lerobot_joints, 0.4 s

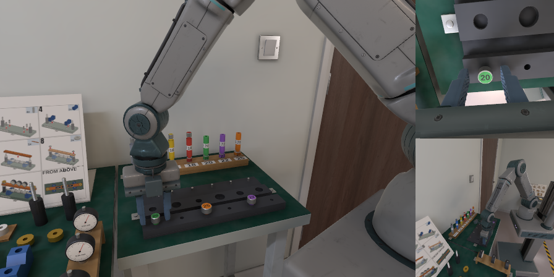R joints -30 39 9 109 -10 33 63, 446 296 36, -1 0 -100, -30 -95 0, 42. Torso joints 518. Base. Camera 12 471 392, 76 -55 -35, -59 -81 1
{"j1.pos": -30.2, "j2.pos": 39.1, "j3.pos": 9.1, "j4.pos": 108.7, "j5.pos": -10.1, "j6.pos": 33.3, "j7.pos": 63.4, "grip.pos": 38, "t1.pos": 517.7, "forward.pos": 0.0, "left.pos": 0.0, "turn_left.pos": 0.0}

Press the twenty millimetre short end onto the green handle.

{"j1.pos": -30.2, "j2.pos": 39.5, "j3.pos": 9.0, "j4.pos": 108.6, "j5.pos": -10.2, "j6.pos": 33.0, "j7.pos": 63.4, "grip.pos": 38, "t1.pos": 517.7, "forward.pos": 0.0, "left.pos": 0.0, "turn_left.pos": 0.0}
